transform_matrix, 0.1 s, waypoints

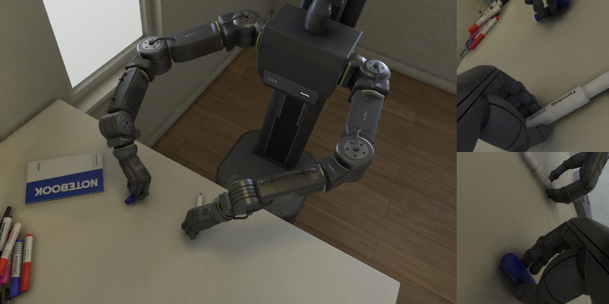R 660 -221 16, 41 1 -91, 10 99 5, 16, tips 13 22 104, 21 48 106, 6 53 105, -8 34 56, -18 32 50. L 652 -20 12, 2 -3 -100, -58 81 -4, 13, tips 13 -30 103, 17 -54 105, 3 -57 105, -11 -50 103, -24 -52 92. Camera 1018 177 898, -57 -23 -79, -49 87 10
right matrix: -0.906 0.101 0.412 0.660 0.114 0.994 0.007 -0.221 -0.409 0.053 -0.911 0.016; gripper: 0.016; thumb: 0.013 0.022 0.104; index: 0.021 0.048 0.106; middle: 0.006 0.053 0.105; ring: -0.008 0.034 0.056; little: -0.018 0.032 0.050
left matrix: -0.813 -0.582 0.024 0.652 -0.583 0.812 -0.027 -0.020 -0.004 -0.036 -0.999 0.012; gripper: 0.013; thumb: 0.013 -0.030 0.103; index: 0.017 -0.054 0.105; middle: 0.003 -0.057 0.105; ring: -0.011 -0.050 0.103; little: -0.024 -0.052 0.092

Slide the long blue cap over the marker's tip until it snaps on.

right matrix: -0.909 0.102 0.404 0.660 0.112 0.994 0.003 -0.222 -0.401 0.048 -0.915 0.014; gripper: 0.000; thumb: 0.015 0.039 0.099; index: 0.019 0.041 0.103; middle: 0.005 0.046 0.102; ring: -0.008 0.034 0.054; little: -0.017 0.032 0.048
left matrix: -0.813 -0.582 0.023 0.653 -0.583 0.812 -0.026 -0.020 -0.004 -0.034 -0.999 0.011; gripper: 0.000; thumb: 0.014 -0.039 0.101; index: 0.017 -0.047 0.103; middle: 0.003 -0.052 0.104; ring: -0.011 -0.051 0.103; little: -0.023 -0.052 0.092
